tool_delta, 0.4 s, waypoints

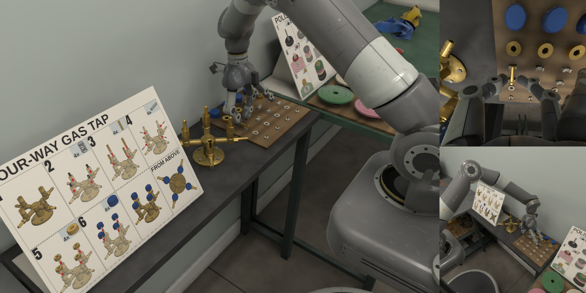R 65 674 1034, 8 99 -9, 62 2 78, 18, tips 0 -22 176, 30 125 157, 0 19 178, -30 125 157. Base. Camera 727, 0 61 79, 100 0 0

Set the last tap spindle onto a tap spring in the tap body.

R503499519500500500499t500500500m500500500r500499501 B500500500
